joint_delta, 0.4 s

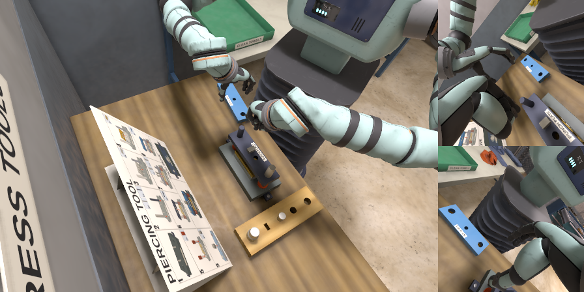R joints 50 43 -46 107 151 -129 -38, 322 -129 190, 0 0 -100, -91 41 0, 65, tips 13 1 104, 20 78 106, 5 78 105. L joints 69 34 -64 95 124 -80 -26, 388 -16 197, 1 0 -100, 42 91 1, 0, tips 18 -37 68, 15 -40 105, 5 -37 62. Torso joints 374. Base. Camera 793 112 741, -47 -26 -85, -60 80 9

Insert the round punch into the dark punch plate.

R506492495500497503508499t500500500i500500500m500500500 L494510504509502501495500t500500500i500500500m500500501 B498518487
